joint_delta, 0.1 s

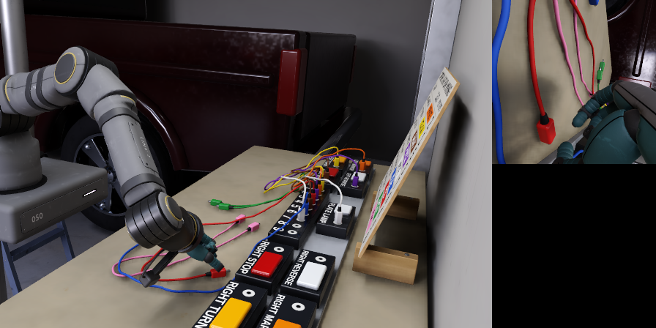R joints 4 63 -27 71 -104 -90 -17, 563 -11 30, 57 45 -69, -62 79 0, 11, tips 14 23 91, 15 57 92, 5 36 62. Torso joints 564. Base. Camera 834 -661 432, -32 90 -29, 93 35 6

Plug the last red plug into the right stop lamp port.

R513552507439488481494501t500500500i500499499m500501500 B500500500
